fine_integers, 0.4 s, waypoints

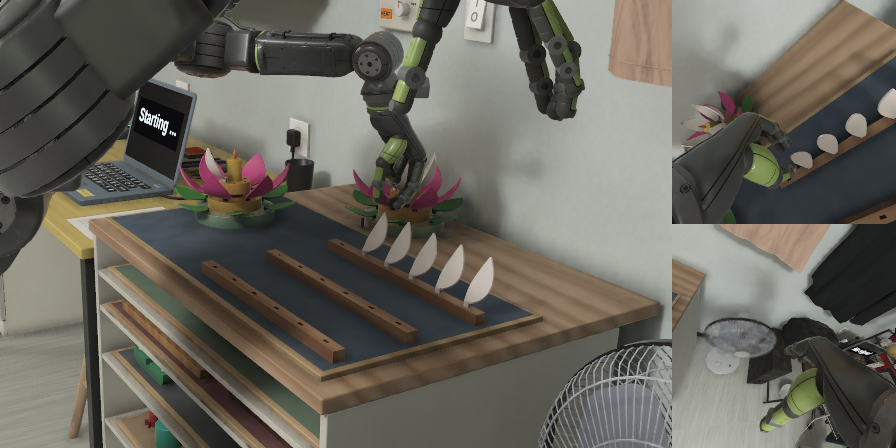R 422 -380 386, 0 -1 -100, 100 0 0, 96, tips 15 -12 123, 21 106 124, 4 106 125, -13 107 122, -28 104 102. L 522 308 116, -35 -15 -92, -85 -37 38, 21, tips 15 -29 124, 24 -65 125, 6 -65 125, -10 -40 66, -22 -39 59. Base. Camera 199 -1031 493, 17 94 -29, 99 -17 4
42187,-37984,38629,22170,22172,-47,9600,1496,-1204,12306,2111,10565,12424,395,10633,12532,-1254,10669,12162,-2815,10436,10223,52193,30802,11624,23434,-15339,-3078,2058,1505,-2916,12434,2352,-6464,12511,615,-6484,12525,-1022,-4004,6577,-2176,-3897,5943,0,0,0

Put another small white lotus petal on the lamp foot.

42203,-37968,38613,22167,22172,-37,9600,1492,-1200,12307,2112,10562,12425,393,10631,12533,-1256,10666,12164,-2816,10434,10224,51358,30367,5787,23543,-15094,-2834,2060,1519,-2867,12448,2354,-6457,12513,613,-6510,12539,-1031,-4018,6518,-2149,-3892,5944,4,-16,0
